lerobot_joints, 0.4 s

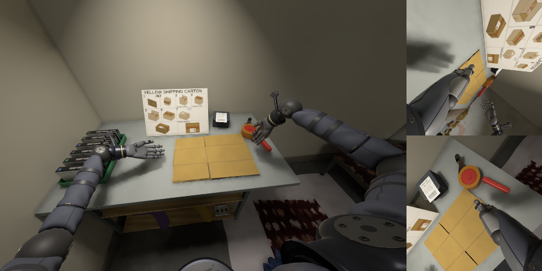R joints 39 76 -36 97 -93 66 -66, 553 -396 964, 39 77 -51, 18 -61 -77, 28, tips 56 104 74, 26 141 101, 5 153 102, -18 145 97, -40 120 88. L joints 46 17 -31 56 105 -68 80, 655 34 943, -4 -94 33, -33 33 89, 28, tips 55 -104 74, 26 -141 101, 5 -153 102, -18 -145 97, -40 -121 88. Torso joints 678. Base. Head -19 41. Camera 130 -27 1397, 71 -24 -66, -33 -95 0
{"right_j1.pos": 39.0, "right_j2.pos": 76.0, "right_j3.pos": -36.4, "right_j4.pos": 97.4, "right_j5.pos": -92.5, "right_j6.pos": 66.3, "right_j7.pos": -66.5, "right_grip.pos": 29, "right_thumb_x.pos": 55.7, "right_thumb_y.pos": 104.0, "right_thumb_z.pos": 74.1, "right_index_x.pos": 26.1, "right_index_y.pos": 140.7, "right_index_z.pos": 100.5, "right_middle_x.pos": 4.7, "right_middle_y.pos": 153.2, "right_middle_z.pos": 102.0, "right_ring_x.pos": -17.9, "right_ring_y.pos": 145.0, "right_ring_z.pos": 97.3, "right_little_x.pos": -39.6, "right_little_y.pos": 120.4, "right_little_z.pos": 88.4, "left_j1.pos": 46.0, "left_j2.pos": 17.3, "left_j3.pos": -31.0, "left_j4.pos": 55.7, "left_j5.pos": 105.3, "left_j6.pos": -68.2, "left_j7.pos": 80.0, "left_grip.pos": 29, "left_thumb_x.pos": 55.4, "left_thumb_y.pos": -103.7, "left_thumb_z.pos": 74.2, "left_index_x.pos": 26.2, "left_index_y.pos": -140.6, "left_index_z.pos": 100.7, "left_middle_x.pos": 4.8, "left_middle_y.pos": -153.3, "left_middle_z.pos": 101.5, "left_ring_x.pos": -17.9, "left_ring_y.pos": -145.0, "left_ring_z.pos": 97.1, "left_little_x.pos": -39.6, "left_little_y.pos": -120.8, "left_little_z.pos": 88.0, "t1.pos": 677.7, "forward.pos": 0.0, "left.pos": 0.0, "turn_left.pos": 0.0, "pan.pos": -19.0, "tilt.pos": 41.4}

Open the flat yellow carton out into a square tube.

{"right_j1.pos": 40.1, "right_j2.pos": 75.5, "right_j3.pos": -37.2, "right_j4.pos": 98.2, "right_j5.pos": -97.7, "right_j6.pos": 67.2, "right_j7.pos": -68.0, "right_grip.pos": 30, "right_thumb_x.pos": 55.6, "right_thumb_y.pos": 104.1, "right_thumb_z.pos": 75.1, "right_index_x.pos": 26.8, "right_index_y.pos": 142.7, "right_index_z.pos": 97.8, "right_middle_x.pos": 4.8, "right_middle_y.pos": 153.2, "right_middle_z.pos": 102.0, "right_ring_x.pos": -17.6, "right_ring_y.pos": 144.5, "right_ring_z.pos": 98.1, "right_little_x.pos": -39.6, "right_little_y.pos": 122.3, "right_little_z.pos": 85.5, "left_j1.pos": 45.1, "left_j2.pos": 16.6, "left_j3.pos": -30.2, "left_j4.pos": 54.9, "left_j5.pos": 106.5, "left_j6.pos": -67.7, "left_j7.pos": 80.5, "left_grip.pos": 30, "left_thumb_x.pos": 55.3, "left_thumb_y.pos": -103.9, "left_thumb_z.pos": 74.3, "left_index_x.pos": 26.8, "left_index_y.pos": -142.7, "left_index_z.pos": 97.8, "left_middle_x.pos": 4.9, "left_middle_y.pos": -153.3, "left_middle_z.pos": 101.5, "left_ring_x.pos": -18.1, "left_ring_y.pos": -144.8, "left_ring_z.pos": 97.1, "left_little_x.pos": -39.7, "left_little_y.pos": -122.3, "left_little_z.pos": 85.5, "t1.pos": 677.7, "forward.pos": -0.1, "left.pos": 0.0, "turn_left.pos": 0.0, "pan.pos": -19.0, "tilt.pos": 41.4}
